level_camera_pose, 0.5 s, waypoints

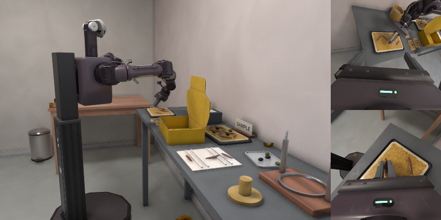R -74 329 1754, -55 75 37, 56 0 83, 10. L -232 162 1864, 73 62 -29, -11 -31 -94, 110. Base. Camera 394, 0 21 98, 100 -1 0
R482582688445575537556500583010 L442541716573562471489469406110 B500500500

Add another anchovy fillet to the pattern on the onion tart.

R481590691444575535553500585021 L442540716573562471489469405110
